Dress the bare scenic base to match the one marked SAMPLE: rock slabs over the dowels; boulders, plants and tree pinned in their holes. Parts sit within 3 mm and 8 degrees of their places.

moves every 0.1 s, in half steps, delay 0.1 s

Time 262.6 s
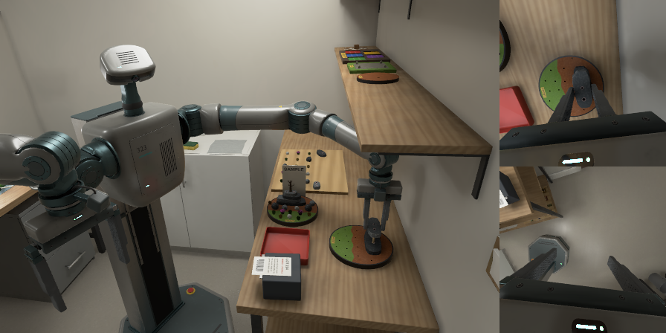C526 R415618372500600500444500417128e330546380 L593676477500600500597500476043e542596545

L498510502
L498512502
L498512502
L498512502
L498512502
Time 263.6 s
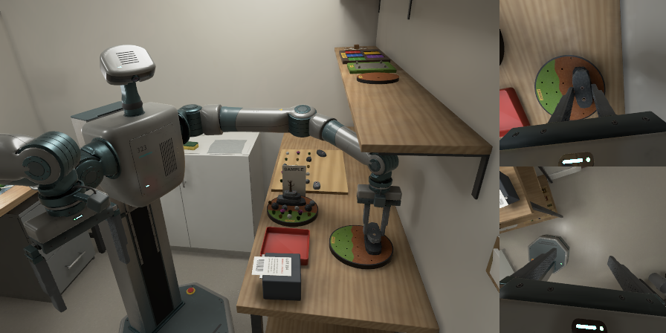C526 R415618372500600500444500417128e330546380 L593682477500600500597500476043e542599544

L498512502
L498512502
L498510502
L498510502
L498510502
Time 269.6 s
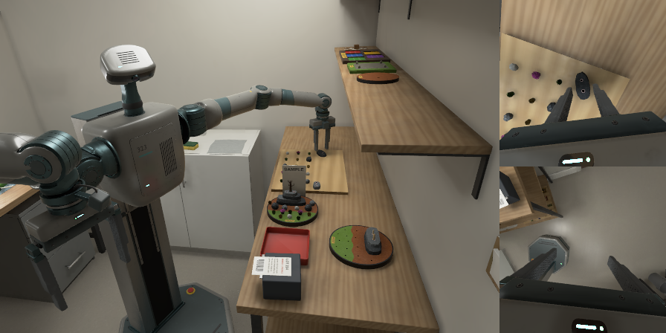C526 R415618372500600500444500417128e331546380 L588685665500600500596500528051e506602646

hold
L498506498
L500516498
L500526500
L500526500
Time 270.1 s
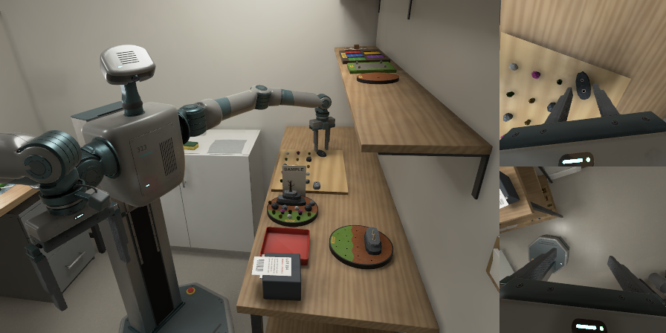C526 R415618372500600500444500417128e331546380 L587686664500600500596500528051e506602645

L496522501
L496516501
hold
L498504498500500500494
hold
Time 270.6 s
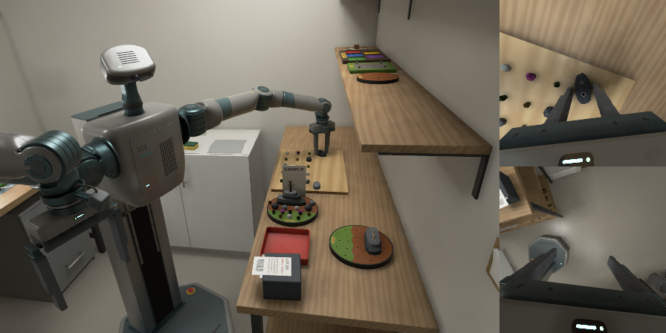C526 R415618372500600500444500417128e331546380 L587691665500600500596500528051e507603644

hold
L498496498500500500494
hold
L498496500500500500494
hold
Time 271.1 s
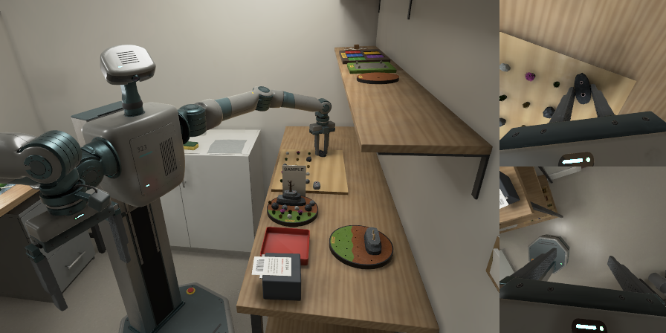C526 R415618372500600500444500417128e331546380 L588691664500600500596500528040e507603644

hold
L498494498
L497484493
L498472480
L499462451
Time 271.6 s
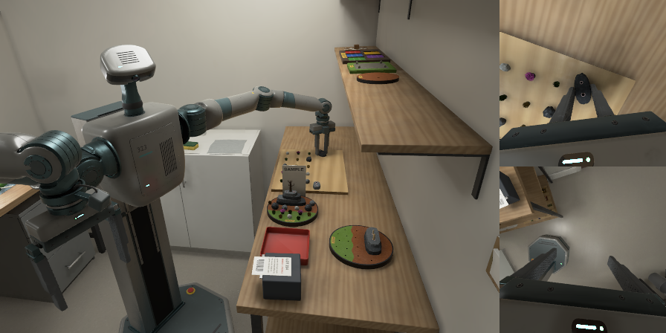C526 R415618372500600500444500417128e331546380 L588691664500600500596500528040e507603644

L499458421
L499460386500502500500
L501464364
L500470349498504500500
L501476345498506500500
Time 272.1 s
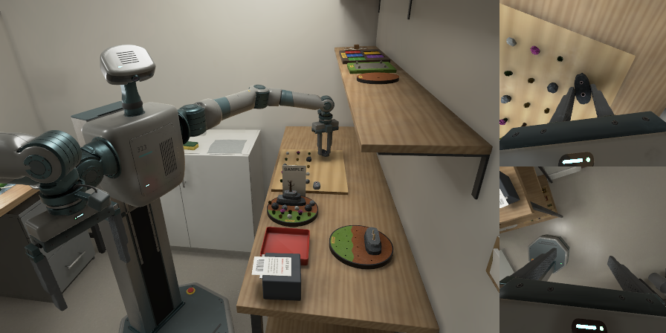C526 R415618372500600500444500417128e331546380 L588683647500600501596500527040e504601647

L499482343498510500500
L501484341498512500500
L499486343498514500500
Re504500499 L499484343498516500500e548492452
L499484343500516500500e553488445
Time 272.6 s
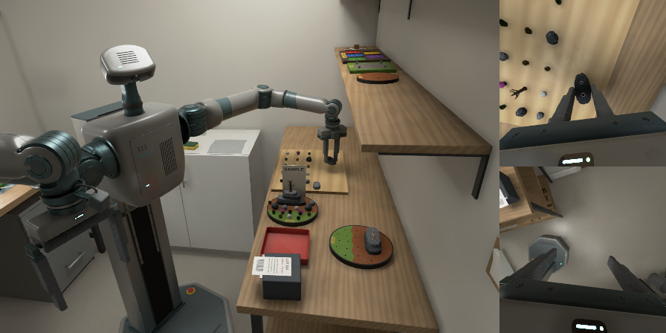C526 R415618372500600500444500417128e331546380 L589680614500600500598500521040e510601642

L501484343500518500500
L501484343500518500500
L501486343498518500500
L501486343498518500500
L501486343498518500500
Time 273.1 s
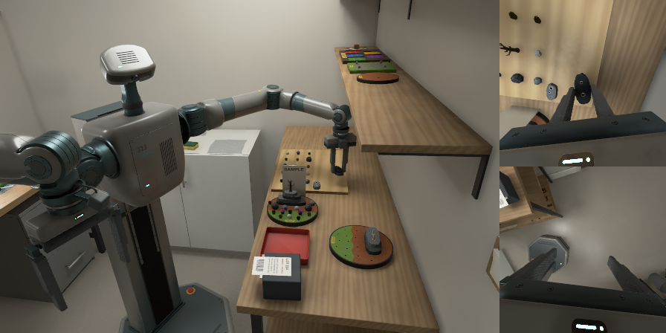C526 R415618372500600500444500417128e330546380 L590677580500600501600500508040e521599629

L501484343500518500500e559490401
L501484343500518500500e557486394
L501484343500520498500e553484390
L501486343498520498500
L501486345498518498500
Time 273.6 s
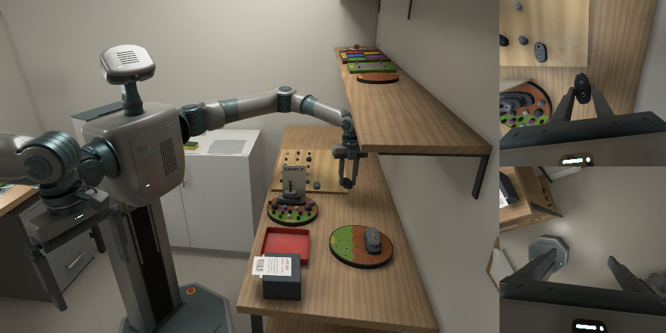C526 R415618372500600500444500417128e330546380 L591674547499600501600501494040e534597609

L501484345498518500500
L499486345500516500500
L499486343500514500500
L501488343500512498500e521496352
L501490345500512498500e513498345
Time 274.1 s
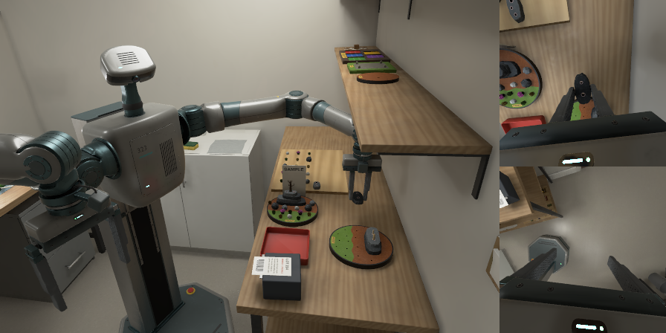C526 R415618372500600500444500417128e330546380 L591672513499600500598501482040e542596582

L500496351e504502347
L500502360498506498500e495510354
L500512380498504498500e489514368
L500518404
L501524439
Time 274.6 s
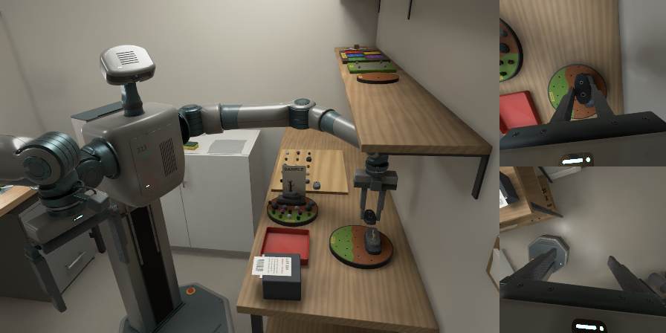C526 R415618371500600500444500417128e330546380 L592672482499600500597501476040e543596551

L500524467
L500516488
hold
hold
hold
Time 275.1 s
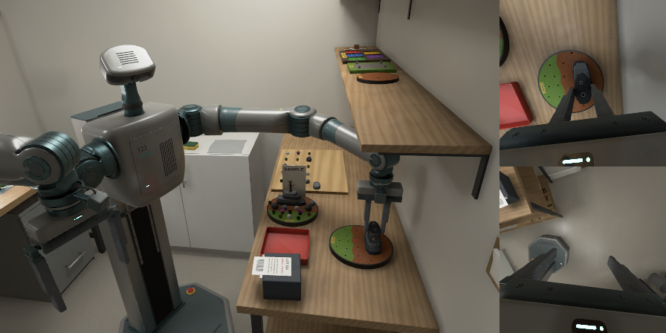C526 R415618372500600500444500417128e330546380 L592676473500600500597500475040e541599542

hold
hold
L499498504
L499500506
hold
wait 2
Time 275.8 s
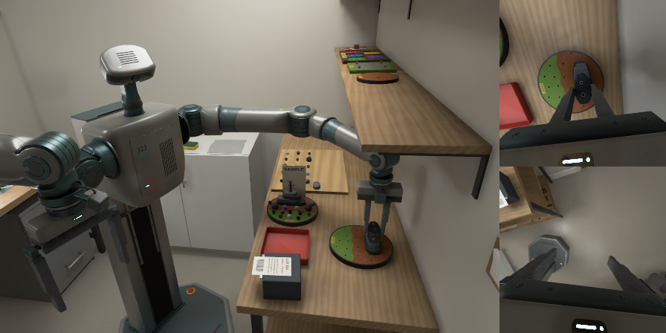C526 R415618372500600500444500417128e330546380 L592676474500600500597500475040e541599542

hold
L500498502
L502500502
L500504502
L500508502
L498510502
L498512502
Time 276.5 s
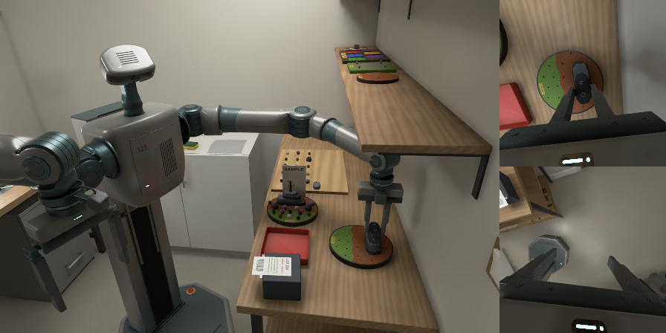C526 R415618372500600500444500417128e330546380 L593677474500600500597500475040e541600542

L498512502
L498512502
L498512502
L498510502
L498510502
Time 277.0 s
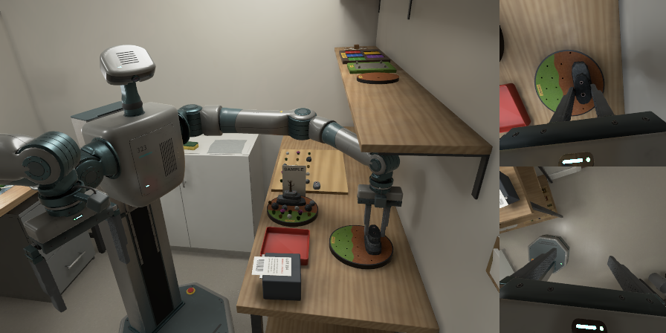C526 R415618372500600500444500417128e330546380 L593680474500600500597500475040e541602541

L498512502
L499512504
L499512504
hold
L498504502
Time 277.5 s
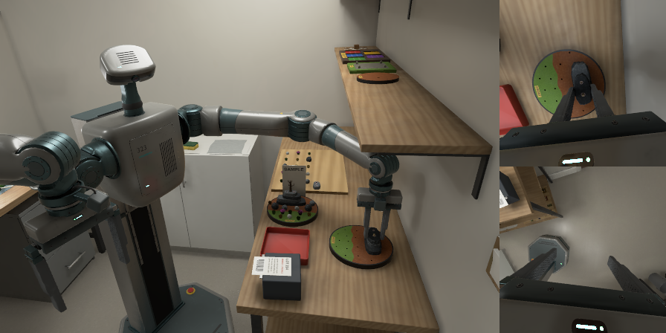C526 R415618372500600500444500417128e330546380 L593683474500600500597500475040e541603541

hold
hold
hold
L498498502500500500510
L498498502500500500508
hold
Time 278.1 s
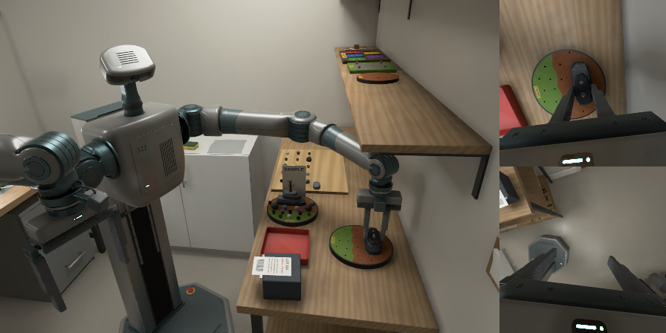C526 R415618372500600500444500417128e330546380 L592684474500600500597500475049e541604541

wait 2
L499486504
L499470504
L498448509
L495430517
L488428543500498500500e508456551
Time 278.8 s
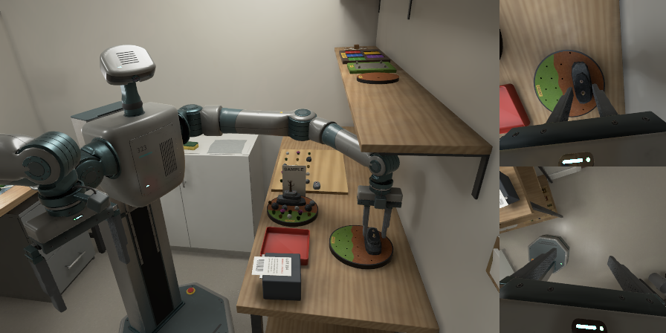C526 R415618371500600500444500417128e330546380 L592679474500600500597500475048e541600543

L480434575
L470456609
L464476633
L460496646500498502500
L459508650500496502497e488498653
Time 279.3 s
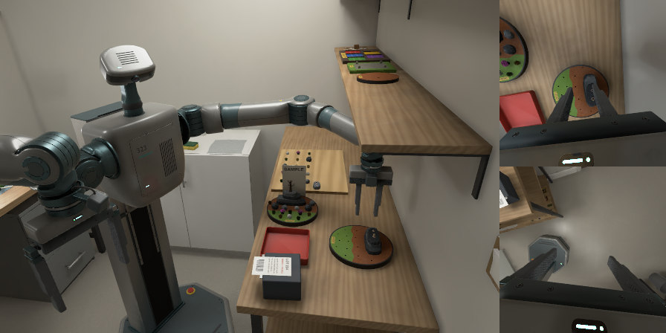C526 R415618372500600500444500417128e330546380 L588668490501600500597499476048e543594563

L459516650
L459520650500496502500
L457522651
L457524651
L459524650500498502500
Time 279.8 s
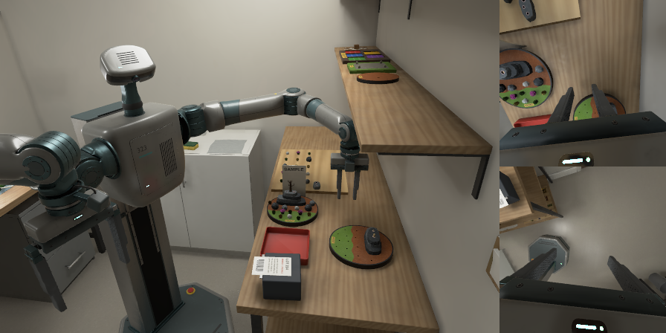C526 R415618372500600500444500417128e330546380 L580671521501600500598499479045e539595596

L459524648500496502500
L459522648e435512620
L458524646e430508613
L462526642500498500500
L462528633
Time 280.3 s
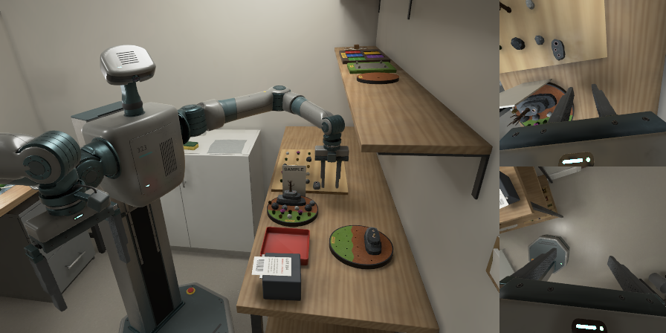C526 R415618372500600500444500417128e330546380 L572677552500600500598500480045e525598624

L469526614
L473526593
L480524565
L486520543
L492512522
